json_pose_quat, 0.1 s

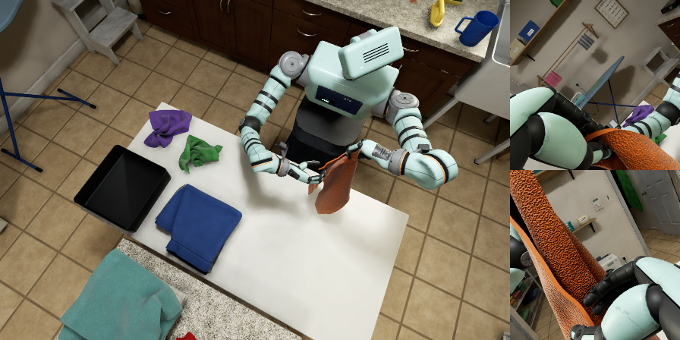R 489 47 1107, -78 58 -23, 59 80 0, 22, tips 13 22 104, 17 56 105, 3 57 105. L 503 104 1298, -3 -39 -92, 7 92 -39, 0, tips 13 -35 104, 18 -42 105, 3 -42 105. Base. Camera 927 10 2014, -34 -16 -93, -45 89 1
{"right": {"position": [0.489, 0.047, 1.107], "rotation": [0.590, -0.244, -0.745, -0.195], "gripper": 0.022, "thumb": [0.013, 0.022, 0.104], "index": [0.017, 0.056, 0.105], "middle": [0.003, 0.057, 0.105]}, "left": {"position": [0.503, 0.104, 1.298], "rotation": [0.009, -0.040, -0.979, 0.200], "gripper": 0.000, "thumb": [0.013, -0.035, 0.104], "index": [0.018, -0.042, 0.105], "middle": [0.003, -0.042, 0.105]}, "base": [0.000, 0.000, 0.000]}

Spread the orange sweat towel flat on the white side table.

{"right": {"position": [0.479, 0.052, 1.106], "rotation": [0.589, -0.249, -0.743, -0.198], "middle": [0.004, 0.057, 0.105]}, "left": {"position": [0.503, 0.103, 1.298], "rotation": [0.009, -0.040, -0.979, 0.199], "thumb": [0.018, -0.071, 0.080], "index": [0.014, -0.016, 0.090], "middle": [0.005, -0.028, 0.097]}}
